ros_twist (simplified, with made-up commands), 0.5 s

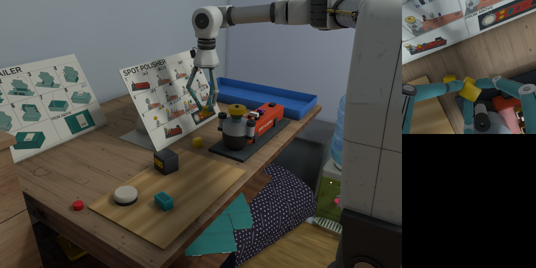R 618 -417 880, 1 0 -100, -77 -64 0, 23, tips 0 -16 199, 17 9 200, -18 9 200. Base. Camera -3 468 1297, 53 -73 -44, -81 -59 0

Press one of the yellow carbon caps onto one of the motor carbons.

twist: {linear: {x: -0.066, y: -0.038, z: 0.079}, angular: {x: 0.01, y: 0.00, z: -1.28}}
gripper: {position: 0.009}
thumb: {thumb_x: 0.000, thumb_y: 0.000, thumb_z: 0.000}
index: {index_x: 0.000, index_y: 0.000, index_z: 0.000}
middle: {middle_x: 0.000, middle_y: 0.000, middle_z: 0.000}
cmd_vel: {linear: {x: 0.000, y: 0.000}, angular: {z: 0.000}}
